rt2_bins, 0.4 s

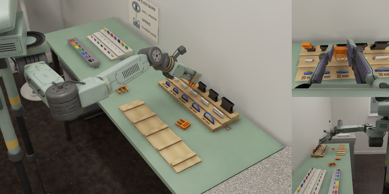R 837 -108 124, 79 21 -57, 26 -97 1, 33. Base. Camera 355 -1206 901, 20 77 -60, 97 -25 0

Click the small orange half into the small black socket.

0 137 167 130 145 73 130 201 128 128 128
